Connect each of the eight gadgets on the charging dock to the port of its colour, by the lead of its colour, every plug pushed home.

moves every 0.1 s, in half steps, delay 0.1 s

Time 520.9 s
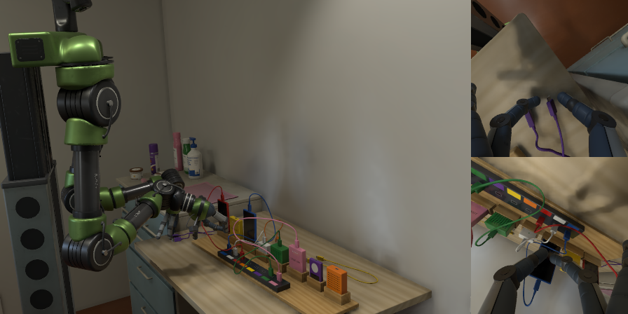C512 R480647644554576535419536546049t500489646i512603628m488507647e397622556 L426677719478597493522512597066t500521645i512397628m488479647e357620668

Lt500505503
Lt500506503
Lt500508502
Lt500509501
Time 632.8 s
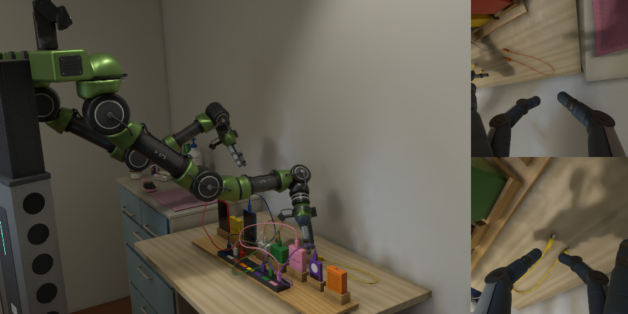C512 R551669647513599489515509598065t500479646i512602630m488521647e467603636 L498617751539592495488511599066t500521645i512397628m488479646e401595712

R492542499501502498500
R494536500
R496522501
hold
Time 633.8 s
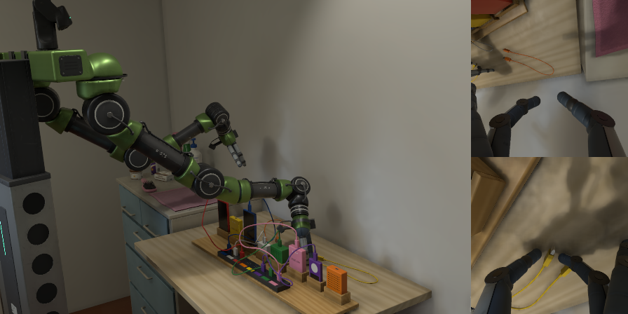C512 R550678647514598490517508598065t500479646i512602630m488520646e468602637 L498617751539592494488511599066t500521645i512397628m488479646e401595712

Rm500484497
Rm500484497
Rt500505500
Rt500506499m500492498
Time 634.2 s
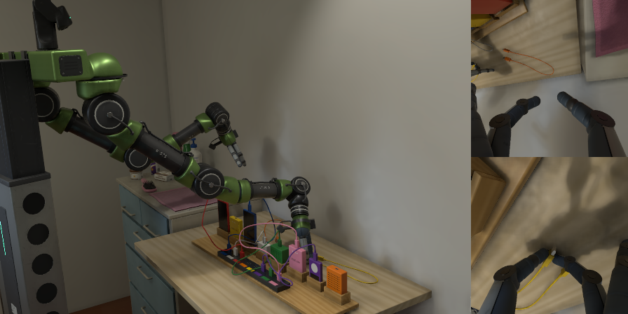C512 R550678647514598489517508598049t500490645i512602630m488510645e469602637 L498617751539592494488511599066t500521645i512397628m488479646e401595712

Rt500508499
Rt500509498
Rt500510496
Rt500511494
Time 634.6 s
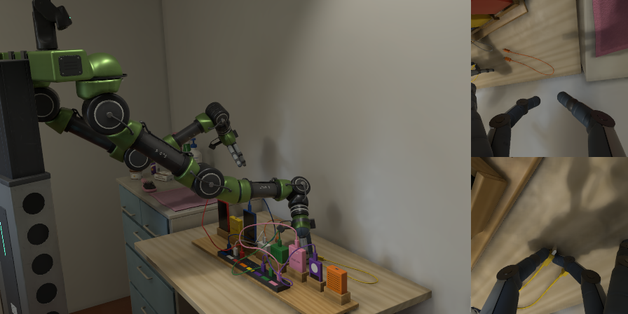C512 R550677647514598489517508598047t500492646i512602630m488510646e469602637 L498617751539592494488511599066t500521645i512397628m488479646e401595712

Rt500510493
Rt500509493
Rt500507495
Rt500505497
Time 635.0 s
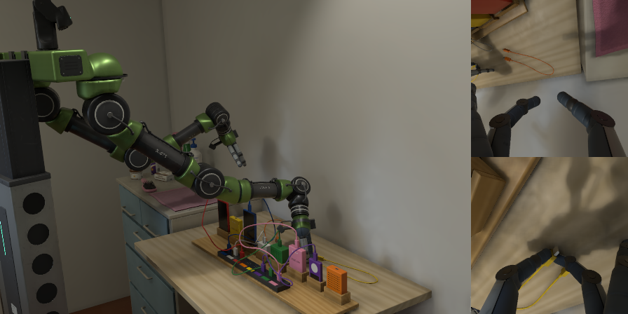C512 R550678647514598489517508598045t500494643i512602630m488512646e469602637 L498617751539592494488511599066t500521645i512397628m488479646e401595712

Rt500504499
R497494501t500503501
R506474506501500496500
R517448517505500491500 L496498499501502498500
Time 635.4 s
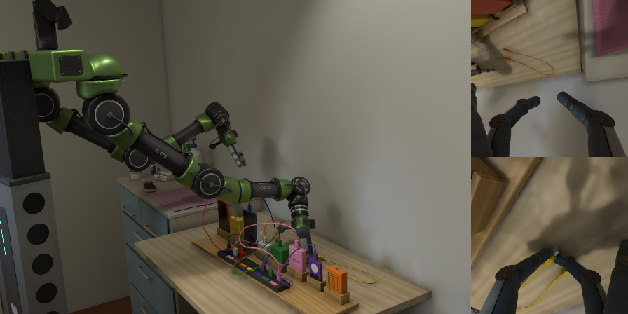C512 R551677648514598490517508598047t500492645i512602630m488511646e469602637 L498617751539592494488511599066t500521645i512397628m488479646e401595712

R532414529511502483500 L496496501503504499500
R541390540515502476500 L494494500503504497500
R543374545519502471500 L493494502505504498500
R539366546520502469500 L491494501505504498500
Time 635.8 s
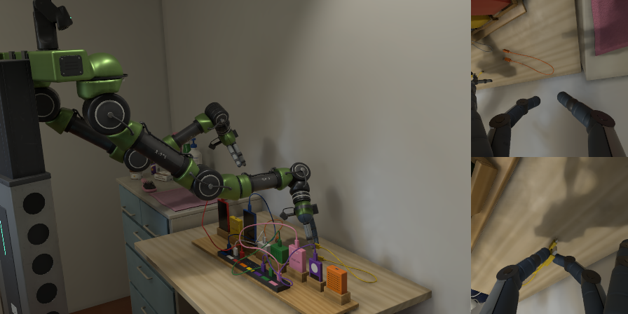C512 R558661654526596497518498598047t500492646i512602630m488511646e467603637 L498617751540591495490510599066t500521645i512397628m488479646e400597712

R533362544522502468500 L490496503505504498500
R525360543526502469500 L490496503503504497500
R514360539529500468500 L490496505506504496500
R504358536531500469500 L489494507506504496500
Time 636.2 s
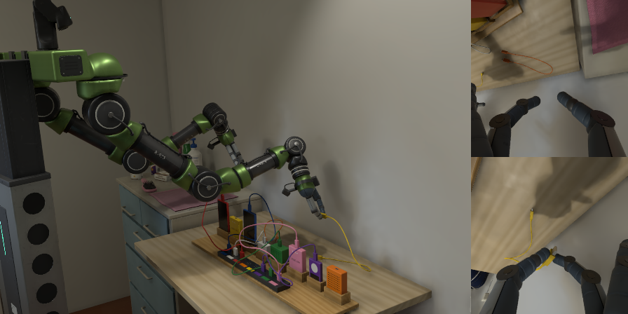C512 R563637662544589510517480597047t500492646i512602630m488511646e466604637 L497616752541591497493507599066t500521645i512397628m488479646e399598712

R493358531533498467500 L487494506506504496500
R486356527534496465500 L485494507506504496500
R475358523536494466500 L483496507506504496500
R465360519538492467500 L482494508508502496500
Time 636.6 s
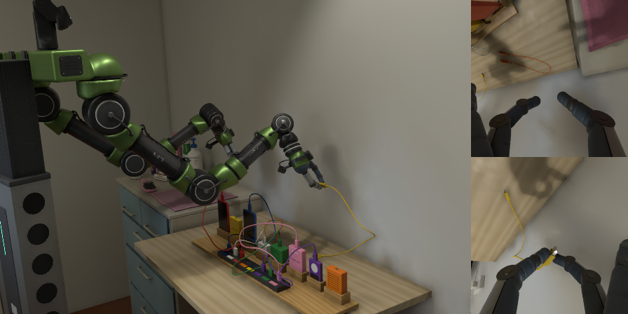C512 R562612667560575528509459591047t500492646i512602630m488511646e463607636 L495616753544590499495503600066t500521645i512397628m488479646e397601711

R455364518542488466500 L481492510508502496500
R445368516544486467500 L479494511508502495500
R434372517546482468500 L476492515508500495500
R426374516547478470500 L473492516509500493500
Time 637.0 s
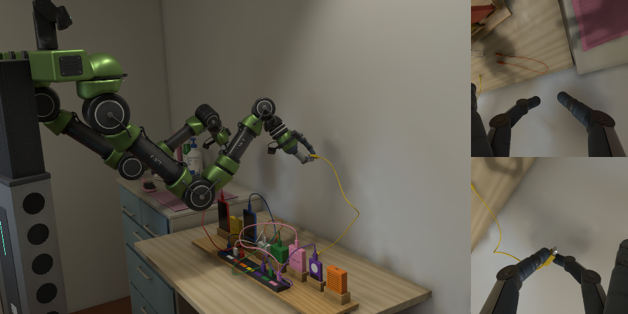C512 R554589671570552549493437577047t500492646i512602630m488511646e460611633 L492615755546589503496499600066t500521645i512397628m488479646e394605711

R420378520550472473500 L470492517509498493500
R417382523551466476500 L468492518510498491500
R416388531553458483500 L465490519508498490500
R421390537555452488500 L465488521509498488500
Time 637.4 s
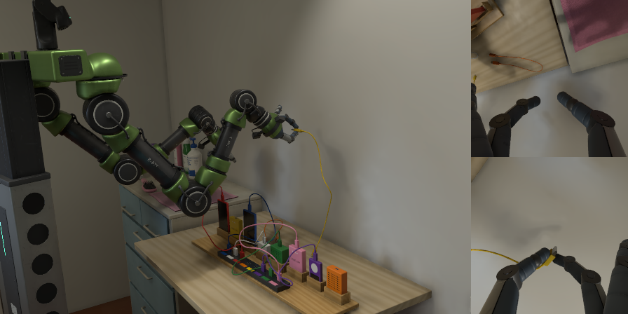C512 R541568675564524573471420552047t500492646i512602630m488511646e458614628 L487613758550586508495493600066t500521645i512397628m488479646e389609711

R428388546556446499500 L465488521509498488500
R435384549555442507500 L467488522511498487500
R447378547550438514500 L467486520511498487500
R454374545544438518500 L467486520512498485500
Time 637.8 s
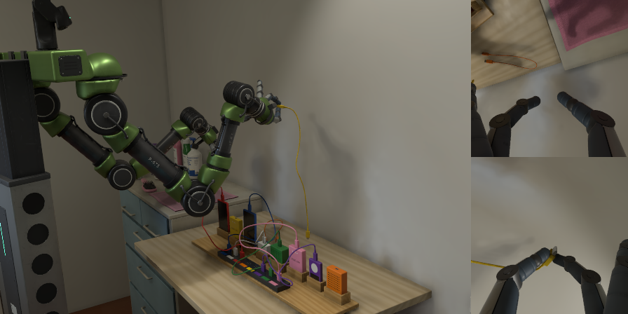C512 R530551683541501591461410519047t500492646i512602630m488511646e462612625 L483612762555582513494489599066t500521645i512397628m488479646e385613711

R457366542537440520500 L468484518512500485500
R457364542531442520500 L465486519514500486500
R451366546523446519500 L460484522516500486500
R446376555519452518500 L455484524518500485500
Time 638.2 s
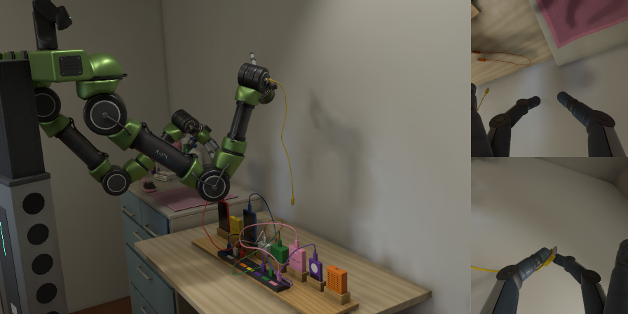C512 R521526691505482598473405484047t500492646i512602630m488511646e477596625 L477609765563575520492481598066t500521645i512397628m488479646e377618709

R443402569515462516500 L446486527520500486500
R446434578512472513500 L439488527521498489500
R458472570509484510500 L443490522518496492500
R472498554508494507500 L453492517515496495500
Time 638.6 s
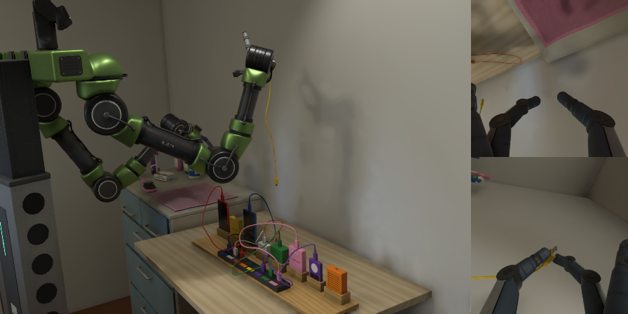C512 R512512704488474596485405473047t500492646i512602630m488511646e481587633 L468606770568568529489470595066t500521645i512397628m488479646e368624708

R485508531504500506500 L471496509
R493506512
hold
hold
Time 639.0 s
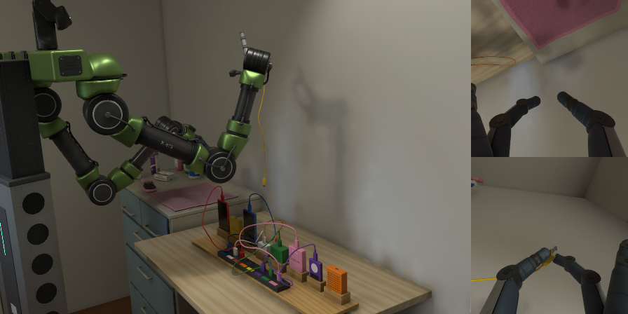C512 R511513707489472595488405471047t500492646i512602630m488511646e479589636 L465606771568566532488467594066t500521645i512397628m488479646e365625707

hold
hold
hold
hold
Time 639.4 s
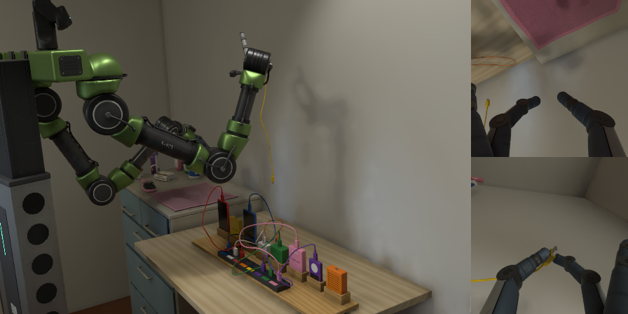C512 R511513707489472595488405471047t500492646i512602630m488511646e479589636 L465606771568566532488467594066t500521645i512397628m488479646e365625707

hold
hold
hold
hold
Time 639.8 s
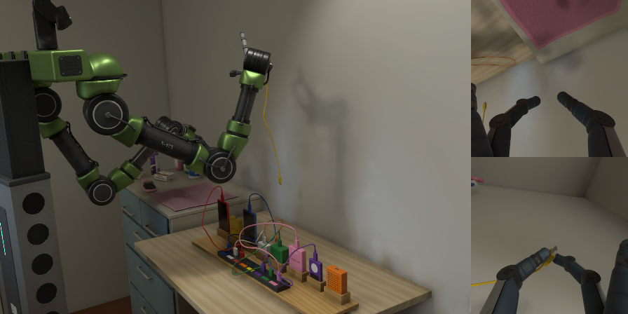C512 R511514707489472595488405471047t500492646i512602630m488511646e479589636 L465606771568566532488467594066t500521645i512397628m488479646e365625707

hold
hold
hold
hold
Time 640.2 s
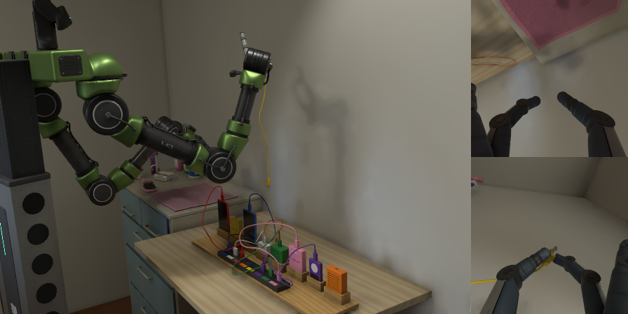C512 R511513707489472595488405471047t500492646i512602630m488511646e479589636 L465606771568566532488467594066t500521645i512397628m488479646e365625707

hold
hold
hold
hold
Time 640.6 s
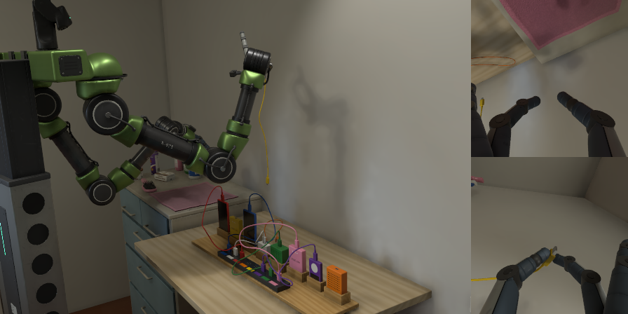C512 R511513707489472595488405471047t500492646i512602630m488511646e479589636 L465606771568566532488467594066t500521645i512397628m488479646e365625707

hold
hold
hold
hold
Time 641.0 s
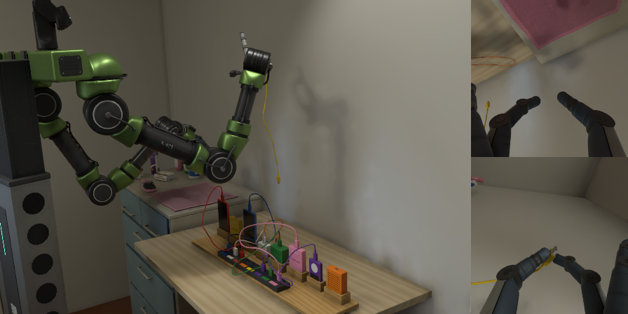C512 R511513707489472595488405471047t500492646i512602630m488511646e479589636 L465606771568566532488467594066t500521645i512397628m488479646e365625707

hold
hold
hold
R495498502
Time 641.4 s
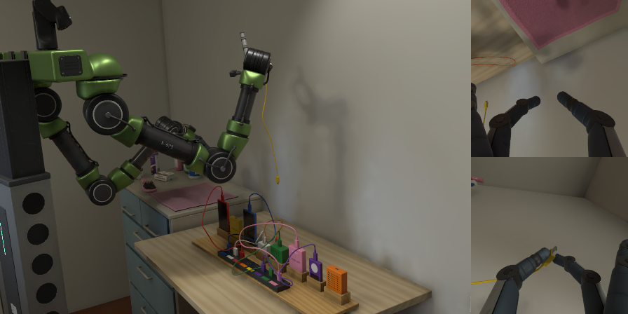C512 R511513707489472595488405471047t500492646i512602630m488511646e479589636 L465606771568566532488467594066t500521645i512397628m488479646e365625707

R493498508 B500499498
R488498517500498500500 B499497496
R484498526 B498495493
R479498535500496500500 B497493491
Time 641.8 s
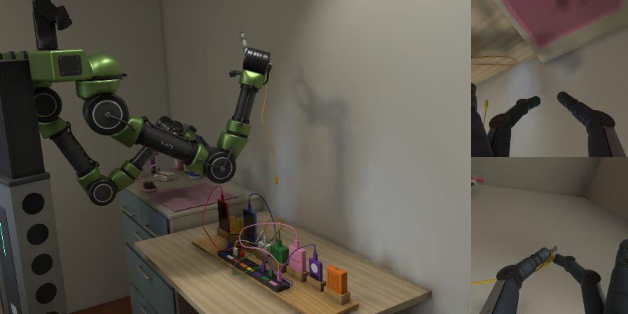C512 R511514707489472595488405471047t500492646i512602630m488511646e479589635 L466606770568566531489467594066t500521645i512397628m488479646e366625706

R476498545500494500500 B497491489
R471498554500494500500 B497490487
R468498565500492500500 B496489485
R464498572501492498500 B496487484
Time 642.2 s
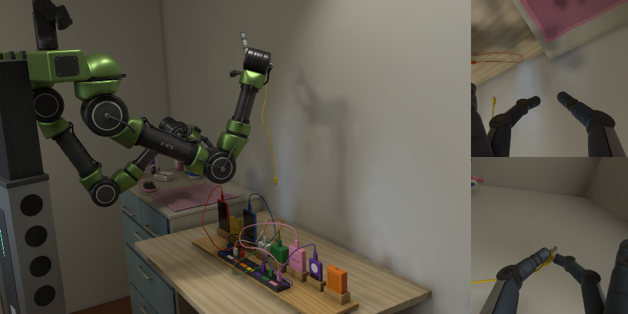C512 R511514706490472596488405471047t500492646i512602630m488511646e478589632 L473606761569566529493467594066t500521645i512397628m488479646e371625701

R459496577501492498500 B496486483
R457498581500492500500 B495485481
R457498586500490500500 B494485480
R454498589500490500500 B495485480
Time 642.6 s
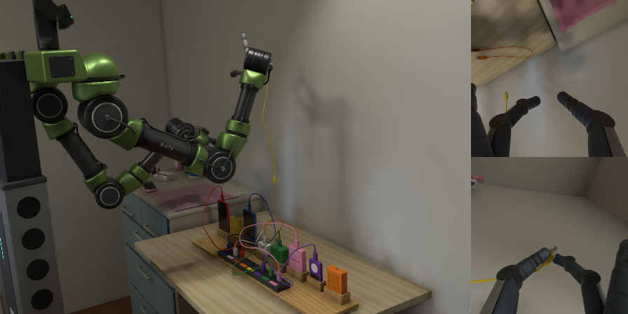C512 R512513706490472595488405471047t500492646i512602630m488511646e478587628 L483606748571566525498467594066t500521645i512397628m488479646e377625694

R453498589500490500500 B495485480
R454500592500490500500 B495484480
R454500590500490500500 B495484480
R456498585500492500500 B495485481
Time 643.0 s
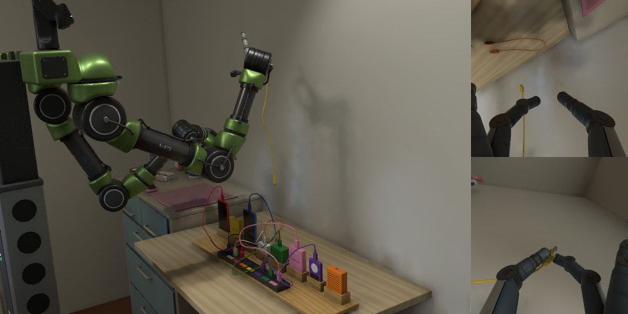C512 R512514706489472595488405471047t500492646i512602630m488511646e476585624 L492606734572566521503467594066t500521645i512397628m488479646e383625686

R458498582500492500500 B495486482
R458498578500492500500 B495487483
R460498571500492500500 B496489484
R466498564500494500500 B496490486
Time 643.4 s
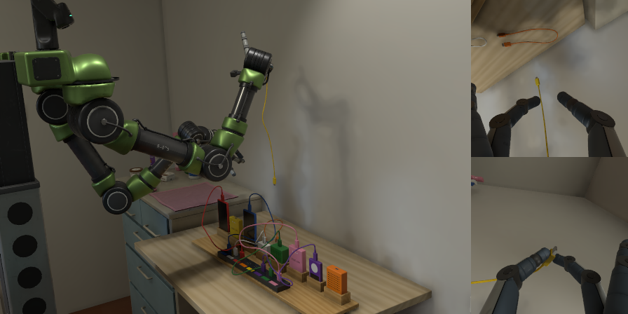C512 R511513706490472595488405471047t500492646i512602630m488511646e474583620 L499606721573566517508467594066t500521645i512397628m488479646e388625678

R472498555500494500500 B497491488
R476498547 B498492491
R482498534500496500500 B499494493
R485500525 B499496495
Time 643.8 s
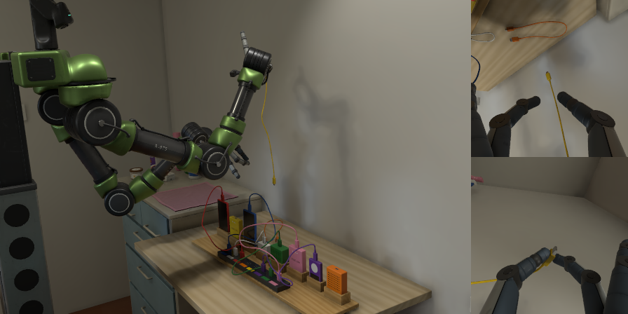C512 R511513706489472595488405471047t500492646i512602630m488511646e473582619 L503606714574566515511467594066t500521645i512397628m488479646e390625675

R490498515
hold
hold
hold
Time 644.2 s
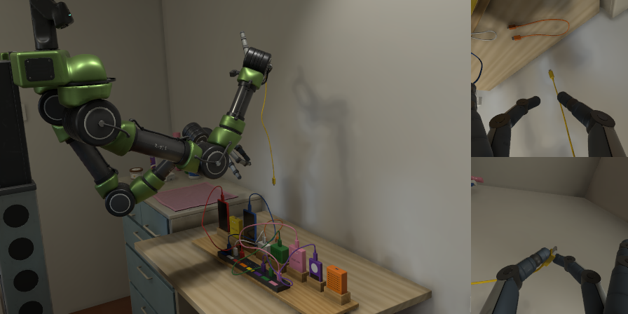C512 R511513708489472595488405471047t500492646i512602630m488511646e473581619 L503606712574566514511467594066t500521645i512397628m488479646e391625674

hold
hold
hold
hold
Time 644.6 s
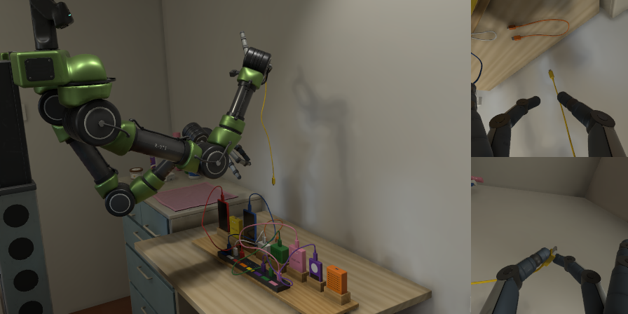C512 R511513708489472595488405471047t500492646i512602630m488511646e473581619 L503606712574566514511467594066t500521645i512397628m488479646e391625674

hold
hold
hold
hold
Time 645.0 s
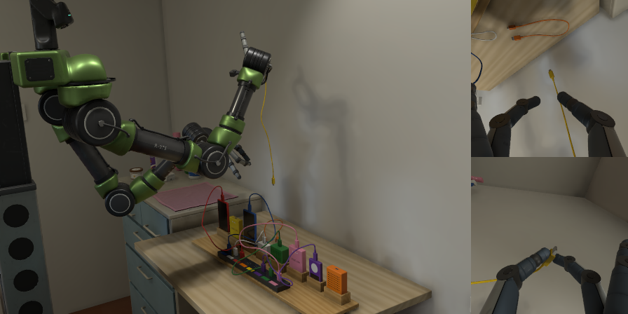C512 R511513708489472595488405471047t500492646i512602630m488511646e473581619 L503606712574566514511467594066t500521645i512397628m488479646e391625674

hold
hold
hold
hold
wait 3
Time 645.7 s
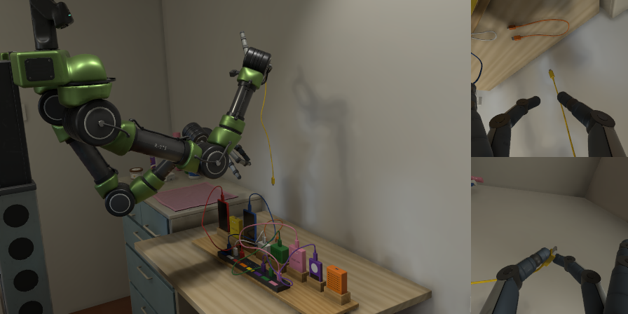C512 R511513708489472595488405471047t500492646i512602630m488511646e473581619 L503606712574566514511467594066t500521645i512397628m488479646e391625674

hold
L515490508488492497500
L536486518476482496500
L565490529470474495500
L583508531472472501500
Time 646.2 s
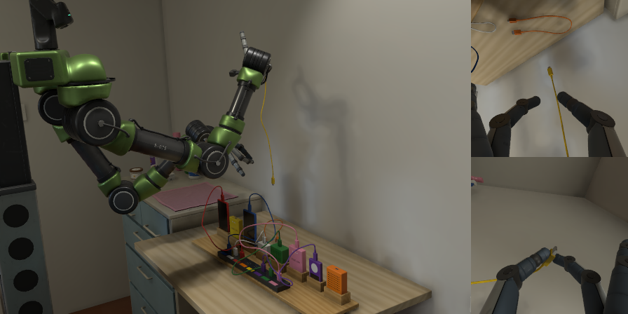C512 R511513708489472595488405471047t500492646i512602630m488511646e473581619 L509605715574566513503477597066t500521645i512397628m488479646e398622675

L578538524486478523500
L559564510497488546500
L531574495504498563500
L510568485504502565500
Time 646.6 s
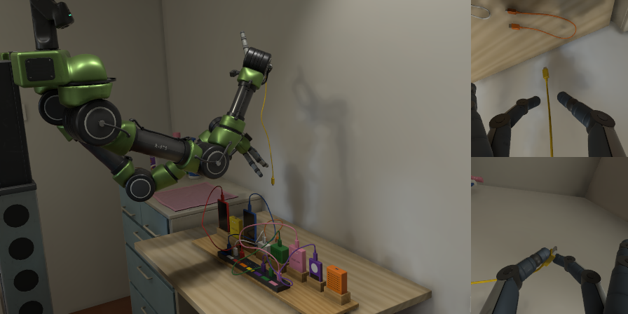C512 R511513708489472595488405471047t500492646i512602630m488511646e473581619 L520614718557581516498482598066t500521645i512397628m488479646e412611677

L498550484503504553500
L495532487500504536500
L497516494500502520500
hold
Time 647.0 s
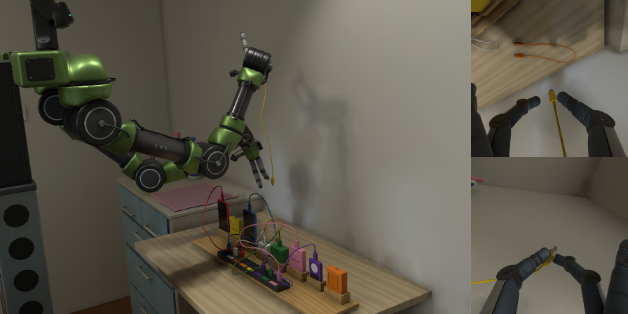C512 R511513707489472595488405471047t500492646i512602630m488511646e473581619 L520622716536592516504482598066t500521645i512397628m488479646e418605677

hold
hold
hold
hold
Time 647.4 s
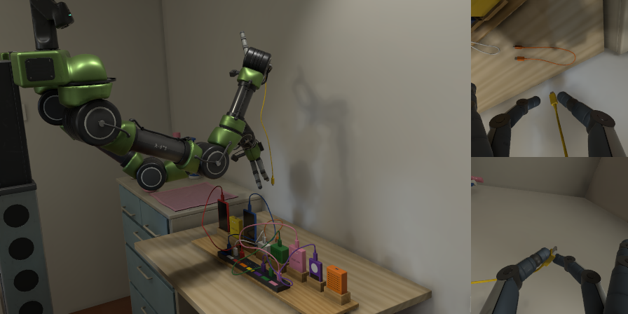C512 R511513708489472595488405471047t500492646i512602630m488511646e473581619 L520622716534593516505482598066t500521645i512397628m488479646e419604676

hold
hold
L510506503500494500500
L521514506500488502500
L529518509500484502500
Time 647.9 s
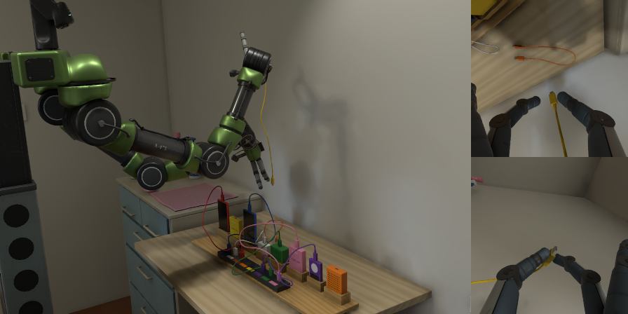C512 R511513708489472595488405471047t500492646i512602630m488511646e473581619 L521623716533593516502482598066t500521645i512397628m488479646e421602677

L529516509502484502500
L525514511502488500500
L521510510
L511506507
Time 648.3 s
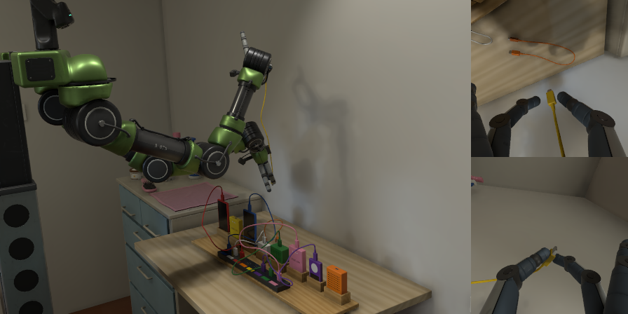C512 R511513707489472595488405471047t500492646i512602630m488511646e473581619 L526626718531593520495481598066t500521645i512397628m488479646e426596677

L504502504
hold
hold
hold
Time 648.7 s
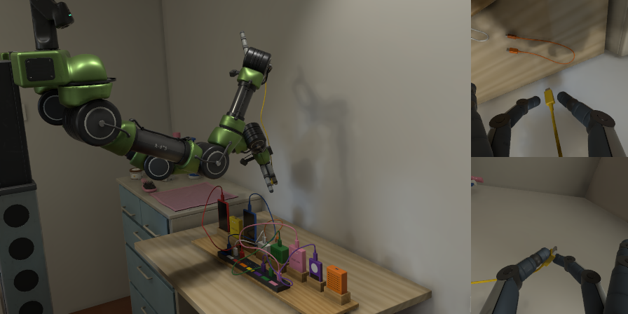C512 R511513708489472595488405471047t500492646i512602630m488511646e473581619 L527627719531593520494481598066t500521645i512397628m488479646e426596677

hold
hold
hold
R496498500
Lt500492500m500510500
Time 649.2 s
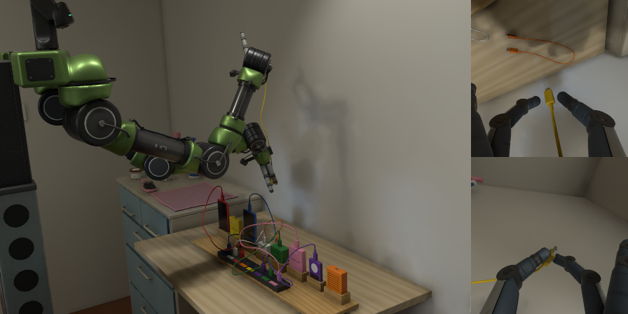C512 R511513708489472595488405471047t500492646i512602630m488511646e473581619 L527627719531593520494481598066t500521645i512397628m488479646e426596677

Lm500523491
Lm500522490
Lm500519490
Lt500494499m500520487
